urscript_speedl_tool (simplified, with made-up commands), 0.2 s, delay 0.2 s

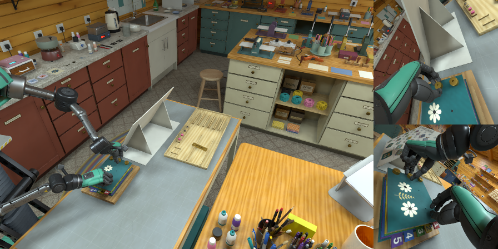R -357 895 711, 36 91 22, 75 -42 50, 2, tips 16 39 124, 23 56 126, 6 56 126, -10 40 66, -21 39 60. L -339 897 861, 0 100 1, -9 1 -100, 13, tips 14 -33 124, 24 -61 126, 7 -60 125, -9 -41 64, -21 -39 57. Base. Camera 977, 1 61 79, 100 -1 0

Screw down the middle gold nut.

right: speedl(in_tool([0.000, 0.000, 0.000, 0.00, 0.00, 0.00]), a=5)
right: rq_move(214)
right: set_thumb([0.000, 0.000, 0.000])
right: set_index([0.000, 0.000, 0.000])
right: set_middle([0.000, 0.000, 0.000])
right: set_ring([0.000, 0.000, 0.000])
right: set_little([0.000, 0.000, 0.000])
left: speedl(in_tool([0.005, -0.005, -0.002, 0.00, 0.01, 2.04]), a=5)
left: rq_move(255)
left: set_thumb([-0.002, 0.005, 0.000])
left: set_index([0.000, 0.000, 0.000])
left: set_middle([0.000, 0.000, 0.000])
left: set_ring([0.000, 0.000, -0.007])
left: set_little([-0.003, 0.000, -0.006])
set_base([0.000, 0.000, 0.00])
